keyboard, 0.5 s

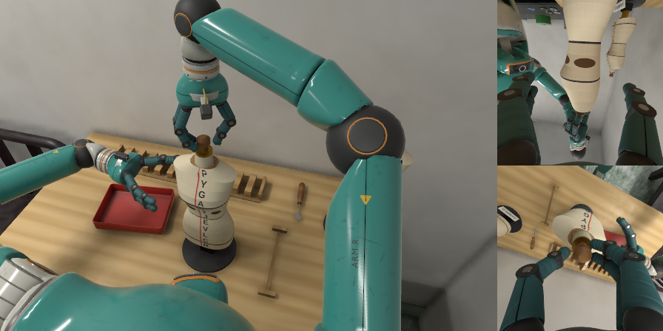R -65 435 512, 0 100 0, -97 0 -23, 30, tips 0 -24 146, 12 23 147, -12 23 147. L -161 589 539, 94 0 -35, 35 -1 94, 126, tips 0 75 145, 12 -74 147, -12 -74 147. Base. Camera 834, 3 70 71, 100 -5 0

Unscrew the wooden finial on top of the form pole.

R> f1 s2 e62
